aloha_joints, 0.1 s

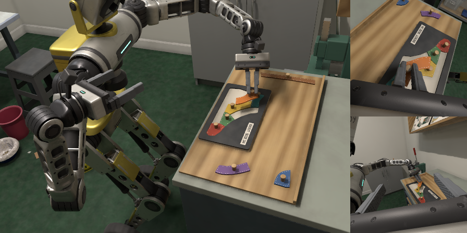R joints 10 45 61 134 -47 87 -13, 246 -267 336, 46 89 -7, 89 -45 10, 110. L joints 82 45 -84 94 -70 53 -38, 507 72 77, 14 -68 -72, -98 -20 0, 13. Torso joints 326. Base. Camera 631 -850 809, -31 68 -66, 94 31 -12
[1.424, 0.779, -1.474, 1.633, -1.223, 0.923, -0.671, 0.12, 0.183, 0.786, 1.073, 2.338, -0.828, 1.523, -0.232, 1.00, 0.326, 0.000, 0.000, 0.000]

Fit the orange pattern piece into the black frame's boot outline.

[1.382, 0.798, -1.428, 1.580, -1.115, 1.049, -0.914, 0.00, 0.183, 0.786, 1.074, 2.338, -0.828, 1.523, -0.231, 1.00, 0.327, 0.000, 0.000, 0.000]
